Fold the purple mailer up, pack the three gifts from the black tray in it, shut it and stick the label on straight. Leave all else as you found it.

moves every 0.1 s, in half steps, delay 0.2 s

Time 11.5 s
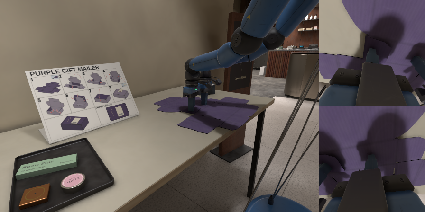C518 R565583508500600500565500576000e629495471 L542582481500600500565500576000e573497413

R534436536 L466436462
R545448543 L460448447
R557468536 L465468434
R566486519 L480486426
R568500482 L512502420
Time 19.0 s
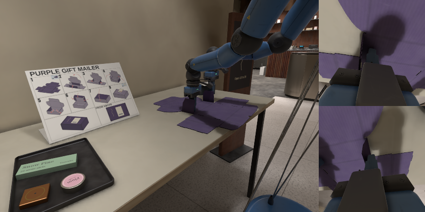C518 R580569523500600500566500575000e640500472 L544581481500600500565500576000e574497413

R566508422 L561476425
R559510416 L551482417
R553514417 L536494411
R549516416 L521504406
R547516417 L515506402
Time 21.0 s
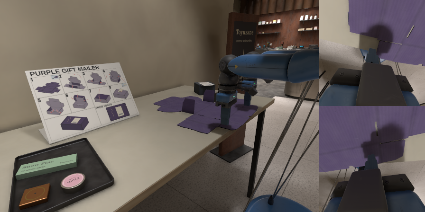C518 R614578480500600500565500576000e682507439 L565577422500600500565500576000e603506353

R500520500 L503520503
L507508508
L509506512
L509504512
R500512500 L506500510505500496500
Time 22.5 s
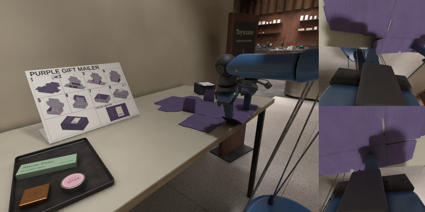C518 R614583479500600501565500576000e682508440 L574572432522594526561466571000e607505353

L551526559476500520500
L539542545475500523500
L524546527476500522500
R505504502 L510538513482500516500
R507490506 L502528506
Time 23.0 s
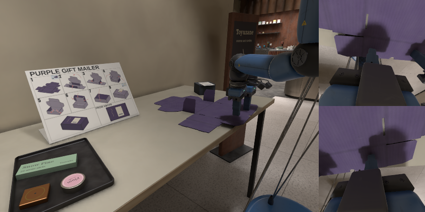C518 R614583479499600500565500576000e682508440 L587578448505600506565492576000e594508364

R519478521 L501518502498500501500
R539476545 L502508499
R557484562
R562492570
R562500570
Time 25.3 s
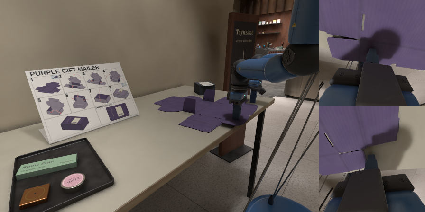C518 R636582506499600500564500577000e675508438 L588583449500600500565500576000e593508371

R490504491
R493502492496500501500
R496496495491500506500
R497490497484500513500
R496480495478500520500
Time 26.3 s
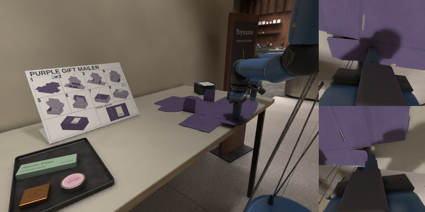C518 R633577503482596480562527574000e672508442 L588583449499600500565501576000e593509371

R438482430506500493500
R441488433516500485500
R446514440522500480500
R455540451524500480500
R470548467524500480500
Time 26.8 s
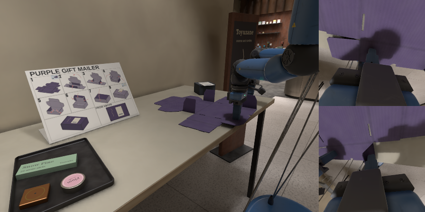C518 R620571487483596479561527574000e678508436 L588583449500600500565500576000e593509371

R483544483522500480500
R491534495513500489500
R497526499
R499518503
hold
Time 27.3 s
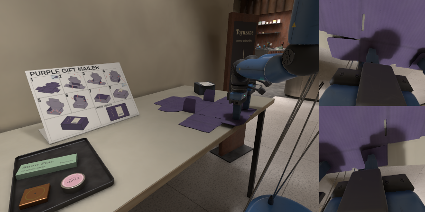C518 R613581479500600500564500577000e681508440 L588583449500600500565500576000e593509371

hold
L491486488501500497500
L478460472504500494500
L459460456508500493500
L444480440509500490500
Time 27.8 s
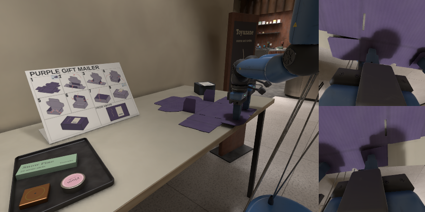C518 R613581479500600500564500577000e681508440 L587582447500600500565500576000e593509369

L437492432511500489500
L437494432512500491500
L442500439512498491500
L450512449511498489500
L472532472510500492500
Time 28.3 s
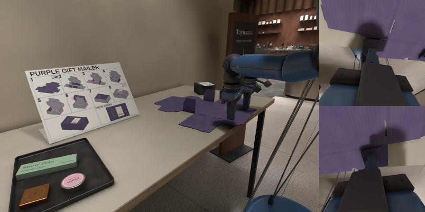C518 R613581479500600500564500577000e681508440 L574575431509599510564487576000e601506353

L492544497509500494500
L505530513508500493500
L510508520510500492500
L512492519512500491500
L513484516511500489500
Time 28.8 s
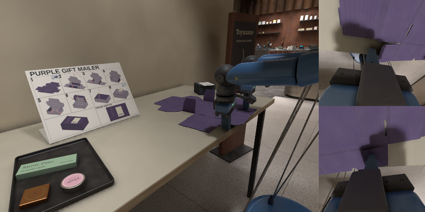C518 R613581479500600500564500577000e681508440 L568582425517597520562474574000e607506354

L514474518508500493500
L519466527
L534464543
L549466558498500501500
L554472567491500506500
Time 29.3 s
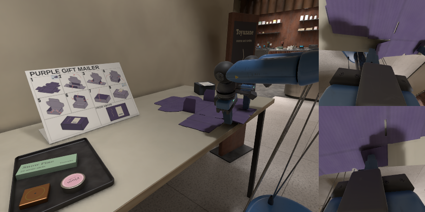C518 R613581479500600500564500577000e681508440 L571576429523594527560465572000e608505353

L555484569484500513500
L551514564478500520500
L544540556474500521500
L528548538474500521500
L515542522478500520500
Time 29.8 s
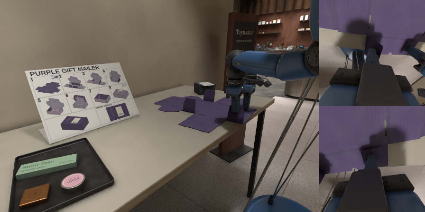C518 R613581479500600500564500577000e681508440 L586572446513598516563480575000e595508359

L506534509487500510500
L499526503496500501500
L498518501
hold
hold
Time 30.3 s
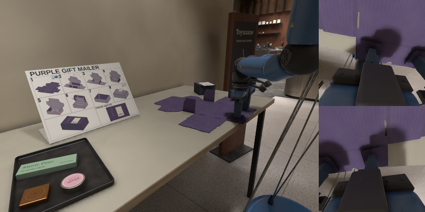C518 R613581479500600500564500577000e681508440 L590581451500600500564500577000e593508373

R510480513 L487480490
R521446526 L475446475
R534436543 L463436461
R545450549 L457452446
R544470545 L460472447
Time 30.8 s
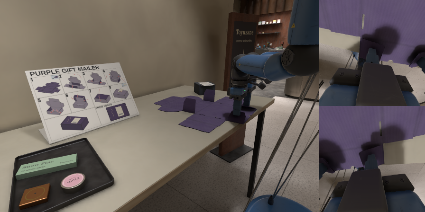C518 R615576482500600500564501577000e682508439 L588576449500600500564500577000e593509369

R529488542502498499500 L471486453
R484498553502484499500 L508492454
R437500559500470500540 L547492449
R410500529499464498540 L566494455
R408500491500466500540 L567498467
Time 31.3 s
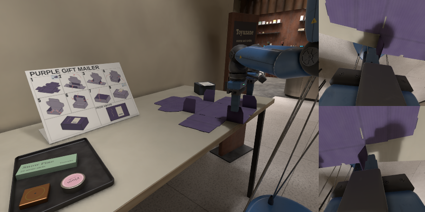C518 R621568495499600500560500580000e678508439 L581568435500600500564500577000e595507357

R442498484500480500540 L542500481
R482498492500494500540 L516500492
R499500498501500502537
hold
hold
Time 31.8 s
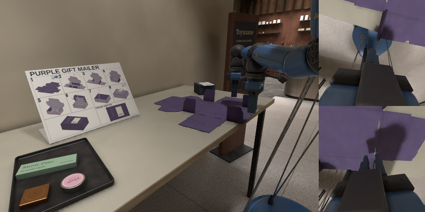C518 R604568497500600500540500591028e667509449 L594567428500600500564500577000e592506348

hold
hold
hold
hold
hold
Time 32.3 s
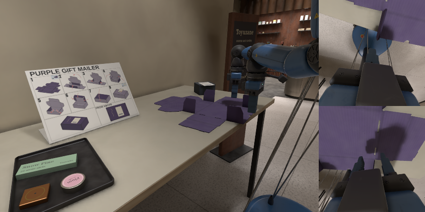C518 R604568497500600500541500591051e668509448 L594567428500600500564500577000e592506348

hold
L501500502
hold
hold
L500500500
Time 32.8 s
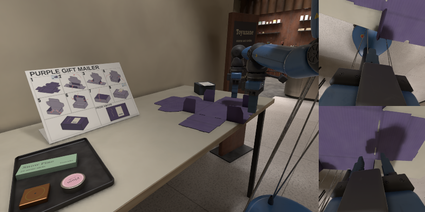C518 R604568497499600500541500591051e668509448 L594567428500600500564500577000e592506349

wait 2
R479512491500484500539 L501512508
R457524483499470498500 L502524516
R449528479499466498500 L501526514
R450528481500466500500 L497522510
R451528480500466500500 L498520505
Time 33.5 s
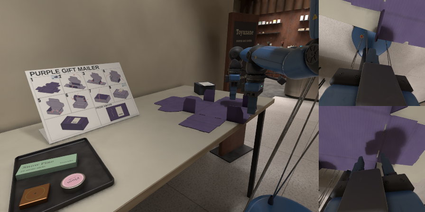C518 R599571495500600500530500595051e665508450 L595570430500600500564500577000e592506351

R453528480500468500500 L498518505
R466534485499478503500 L499516503
R484538493499488503500 L496516501
R497536497500496500500 L496516501
R500528500 L497510503
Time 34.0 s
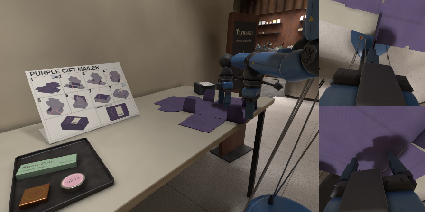C518 R587580489501600500502500600090e657507454 L594575432500600500564500577000e592507353

R500526500 L491486510
L481460518
L473452524
L470458527
L464464534
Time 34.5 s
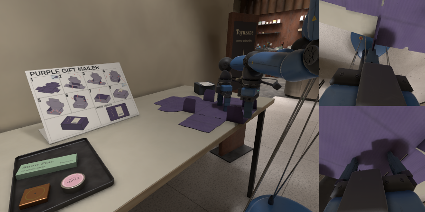C518 R586583489500600500500500600089e655507454 L592573433500600500564500577000e593507354

L457468538
L452476542
L450486543
L450496543
L450504543
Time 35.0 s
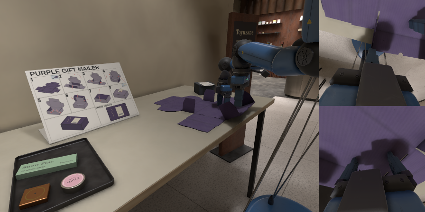C518 R586583489500600500500500600090e655507454 L583563441501600500564500577000e594508363

L455514539
L459514538501500502500
L456492545
L444466561504500505500
L433472569506500509500
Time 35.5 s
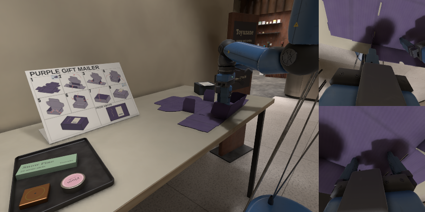C518 R586583489500600500500500600090e655507454 L572563451500600500564500577000e592509374

L422490574508500510500
L416498576509500512500
L415502574509500512500
L417502573511500513500
L417502573511500513500
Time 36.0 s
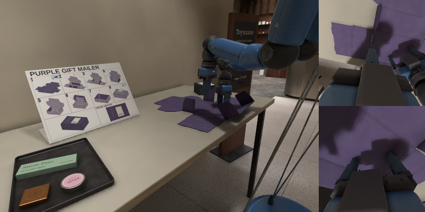C518 R586583489500600500500500600090e655507454 L553557468493600506564500577000e585506391

L418510571511500511500
L421522568511500511500
L443552551507500508500
L467576530
L486556514501500502500
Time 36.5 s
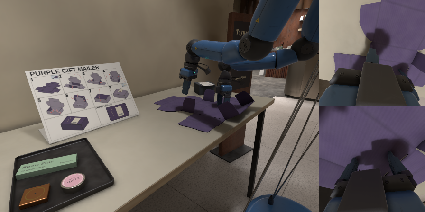C518 R586583489500600500500500600090e655507454 L531560486482597515564500577000e576500406

hold
L499504503
hold
hold
hold
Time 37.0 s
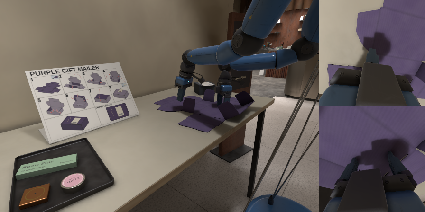C518 R586583489500600500500500600090e655507454 L527570490480597516564500577000e573497411

L497506503
L494508507
hold
hold
hold
L499532503500502500500
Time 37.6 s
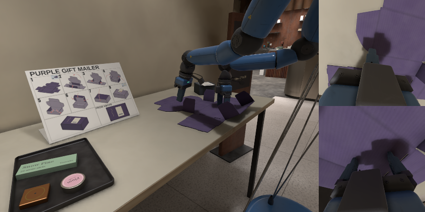C518 R586583489500600500500500600090e655507454 L527570490480597516564500577000e573497411

L503550501500504500500
L510516494
L518470486
L524456478
L526460475
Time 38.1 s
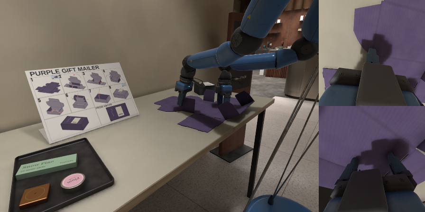C518 R586583489500600500500500600090e655507454 L528575490480597517565500576000e573497411

L530466473
L538476466
L543486462
L546494458
L544504459
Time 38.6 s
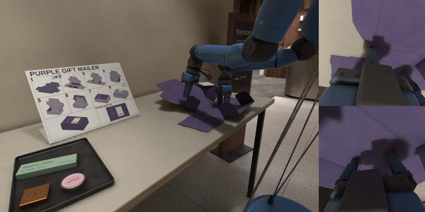C518 R586583489500600500500500600090e655507454 L536563483479596518565500576000e580503400

L542512460
L537520464
L533524470
L524524478
L516522485
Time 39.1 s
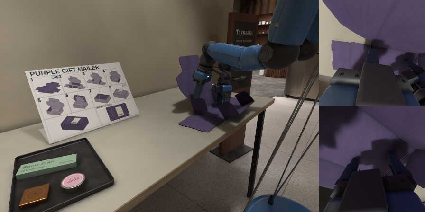C518 R586583489500600500500500600090e655507454 L548561473479596518566500576000e587507388

L510522492
L505522496
hold
L499518498
hold
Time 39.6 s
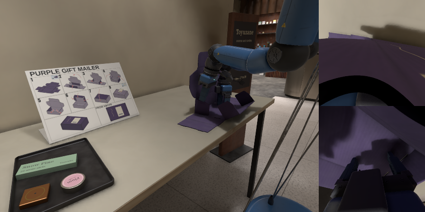C518 R586583489500600500500500600090e655507454 L552564469480596518565500576000e589508383

hold
R506482500500496500485
R511442500503492501500
R514422503506482504500 L499518498
R526432501506470504500
R533442502508466503500
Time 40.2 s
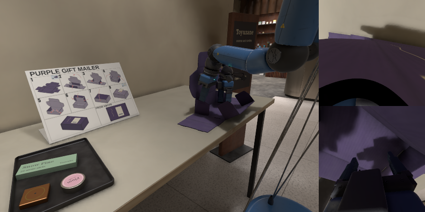C518 R587575489499600501495499600084e658508453 L552564469480597517565500576000e589508383

R533450502509466505500
R533454502509466505500
R536458503510466505500
R537466502510468505500
R539474502510468505500
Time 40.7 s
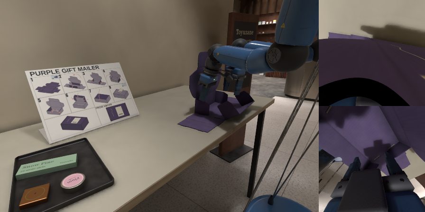C518 R596560489492599508464490593075e669509447 L552564469480596517565500576000e589508383

R542482503513468506500
R546488501515468505500
R548494501515468505500
R546500501515470505500
R536516503512476504500
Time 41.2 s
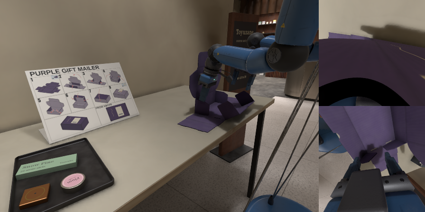C518 R608554489483597516438477575075e683507438 L552564469480596517565500576000e589508383

R523532504508482503500
R509544505
R495544509502498499500
R480520521496500495500
R468496532492500490500
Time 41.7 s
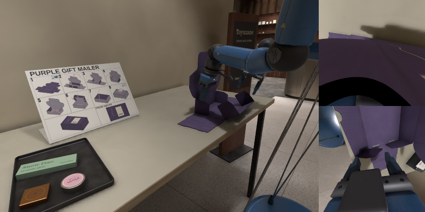C518 R615561490477595520428470562075e692504430 L552564469480596517565500576000e589508383

R464490534489500487500
R469496530489500487500
R471502529489500487500
R471506529489500487500
R472508528489500489500
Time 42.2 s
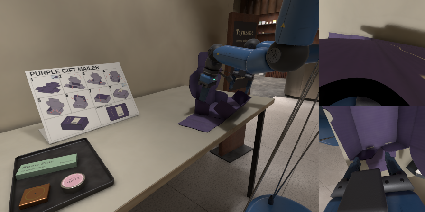C518 R608561497487598512425482564075e679508439 L552564469480596517565500576000e589508383

R472512528491500488482
R472516528490500487500
R475518525489500489500
R482516520
R488512513501500502500
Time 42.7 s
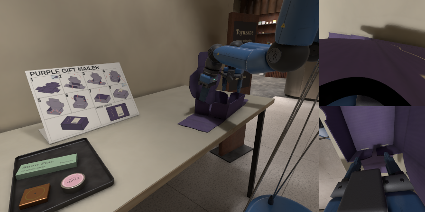C518 R601563504499600502424498565063e664508452 L552564469480596517566500576000e589508383

R495510504503500503500
R498508501
R500512500
R500516500 L499514498
R502516499 L499492498
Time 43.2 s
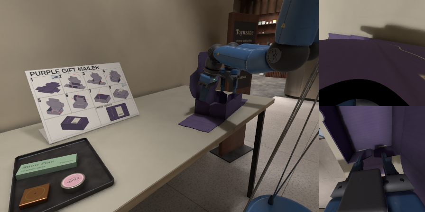C518 R598565506499600501424499565057e660508455 L552564469480596517566500576000e589508383

L496470491497500497500
L486466465492500490500
L476482434485500484500
L470500417484500481500
L466510413482500481500
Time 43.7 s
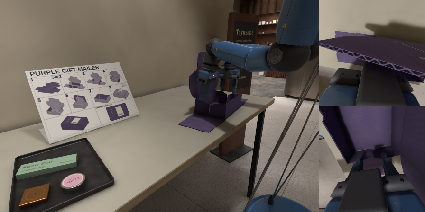C518 R598565506499600501424499565057e660508455 L551559463485598513566500576000e589508382

L460520415485500484500
L456530421489500487500
L450540427
L446544435
L443548438498500501500
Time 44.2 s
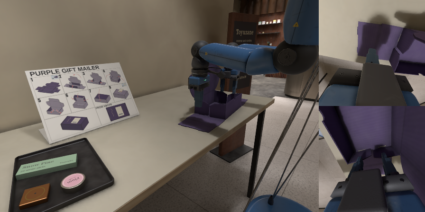C518 R598565506499600501424499565057e660508455 L541564439500600501566499575000e589508376

L447546441
L467528466
L489510489
hold
L499500503498500501500
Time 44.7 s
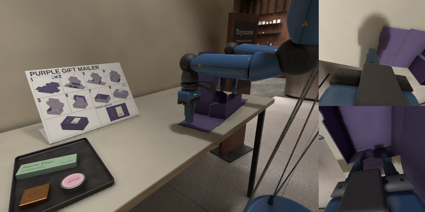C518 R598565506500600501424499565057e660508455 L529574426501600501566499575000e590509374

hold
R504516499501500502505 L499506503
L504528505500498500500
L509548507500496500500
L509546507
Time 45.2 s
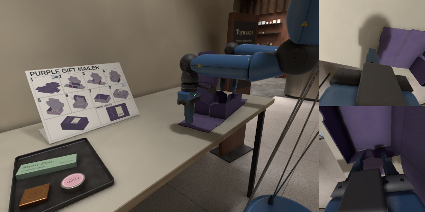C518 R598565506499600501424499565057e660508455 L529575426500600500566500576000e590508374

L507534506498498501500
R505518496 L506518509
L506506510500500500500
L506506510
L506504510
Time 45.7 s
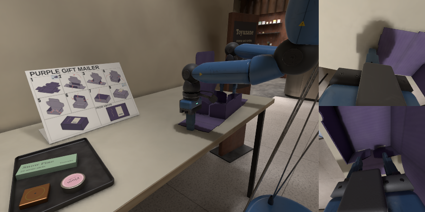C518 R598565507498600502424497565061e660508455 L531583427500600499564501577000e589508375

L506496509
L505488507
L506474509
L510464513
L514458520
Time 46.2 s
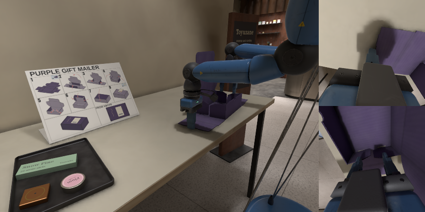C518 R598565506498600502424498565061e660508455 L532582428500600499564501577000e589509375

L521454526
L528454534
L525466531
L495498498
L463532461503500497500
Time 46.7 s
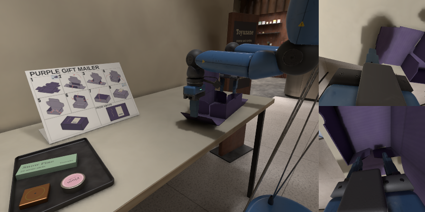C518 R598565506498600502424497565061e660508455 L536570433499600499564501577000e590508375

L462564459510500492500
L480576478518500484500
L501548502521500481500
L514506520522500480500
L520468529524500480500
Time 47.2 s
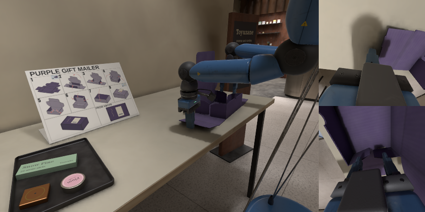C518 R598565506498600502424497565061e661508455 L531582426508599508564488576000e589508375

L523450532524500480500
L533464541524500480500
L543490550524500480500
L547508553516500485500
L541508548508500493540
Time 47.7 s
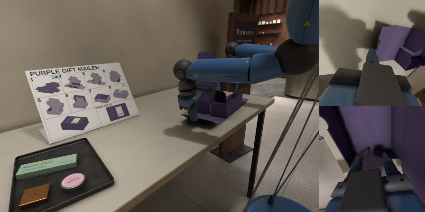C518 R598565506499600502424498565062e660508455 L537574434525592531559460570000e589508374

L529486536503500497540
R502516499 L524470527499500498540
L524466527499500498540
L526470528501500497540
L524480527502500499537
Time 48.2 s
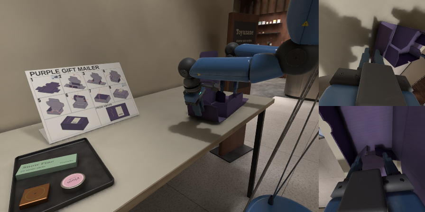C518 R599565506500600501424499564063e660508455 L545570444530589535557454568026e589509374

L521492526
L513498516
L505502507
hold
hold
